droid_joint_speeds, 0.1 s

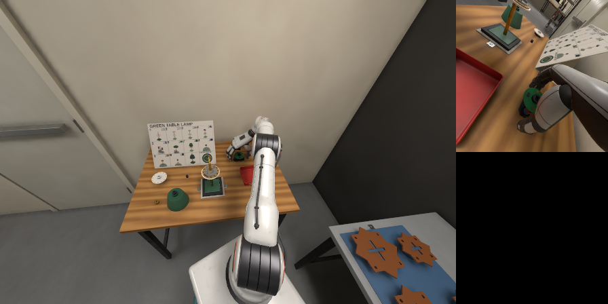R joints 40 66 50 7 96 -149, 651 -335 24, 1 1 -100, 37 93 1, 100, tips 22 5 177, 33 126 178, 9 126 178, -14 57 93, -31 56 83. Torso joints 485. Camera 15 114 797, 64 -36 -68, -49 -87 0

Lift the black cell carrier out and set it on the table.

[-0.01, -0.17, 0.03, -0.07, 0.14, 0.03, 0.28, 0.000, 0.000, 0.000, 0.000, 0.000, 0.000, 0.000, 0.000, 0.000, 0.000, 0.000, 0.000, 0.000, 0.000, 0.000, 0.000]
